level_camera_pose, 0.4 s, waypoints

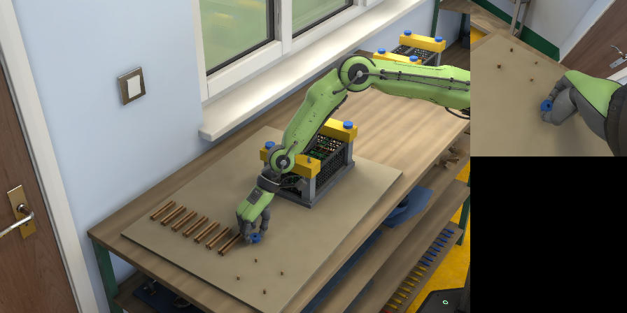R -4 1010 1134, 0 100 0, -80 0 -60, 12, tips 15 29 123, 15 67 125, 7 44 71, -10 40 62. Base. Camera 1037, -3 55 83, 100 6 0
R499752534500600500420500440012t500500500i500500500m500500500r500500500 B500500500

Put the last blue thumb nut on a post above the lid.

R499751534500600500420500440000t501508498i501491498m500500495r500501496
